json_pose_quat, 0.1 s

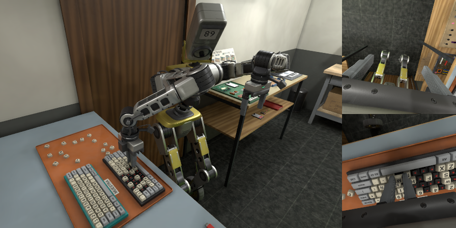R 224 -467 49, 1 0 -100, 99 12 1, 17. L 398 14 243, 0 0 -100, 0 -100 0, 110. Base. Camera 822 -720 619, -71 52 -47, 57 82 4
{"right": {"position": [0.224, -0.467, 0.049], "rotation": [0.003, 0.664, 0.748, 0.001], "gripper": 0.017}, "left": {"position": [0.398, 0.014, 0.243], "rotation": [0.001, 1.000, 0.001, 0.000], "gripper": 0.110}, "base": [0.000, 0.000, 0.000]}

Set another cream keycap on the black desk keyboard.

{"right": {"position": [0.224, -0.467, 0.046], "rotation": [0.003, 0.662, 0.749, 0.001], "gripper": 0.011}, "left": {"position": [0.399, 0.013, 0.243]}}
